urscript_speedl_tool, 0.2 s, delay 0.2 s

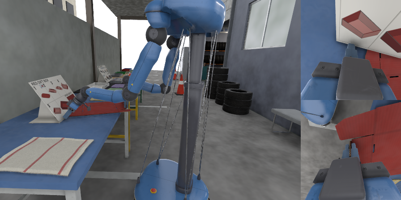R -195 408 1299, -4 100 -1, -93 -5 -35, 7. L -563 405 1019, -63 77 -12, -18 0 98, 0. Base. Camera 1232, 1 26 97, 100 -3 0

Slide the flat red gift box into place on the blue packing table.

speedl(in_tool([0.000, 0.000, 0.000, 0.00, 0.00, 0.00]), a=5) # right
rq_move(242) # right
speedl(in_tool([0.040, 0.029, 0.032, 0.00, 0.00, 0.00]), a=5) # left
rq_move(255) # left
set_base([0.000, 0.000, 0.00])
